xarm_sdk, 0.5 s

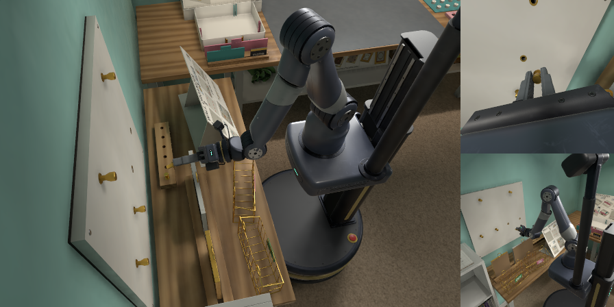R 562 87 313, 98 -5 -18, -18 -51 -84, 16. Base. Camera 525 662 1136, -12 -57 -81, -98 20 0
arm.set_servo_cartesian([562.1, 86.7, 313.2, -102.0, -30.8, -86.8])
arm.set_gripper_position(122)
base.move(0.0, 0.0, 0.0)

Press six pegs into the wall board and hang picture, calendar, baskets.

arm.set_servo_cartesian([623.7, 104.2, 324.5, -84.9, -29.5, -100.9])
arm.set_gripper_position(0)
